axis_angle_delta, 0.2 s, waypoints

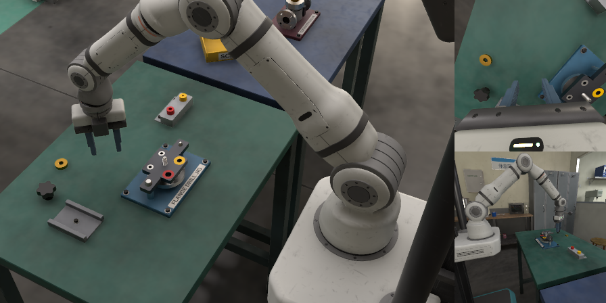R 645 13 85, 0 0 -100, -79 -61 0, 45. Base. Camera -49 779 1099, 31 -62 -72, -90 -44 0

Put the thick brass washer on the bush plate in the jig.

position: 3.7 1.1 -1.4; rotation: 0.02 -0.04 1.00 10.0
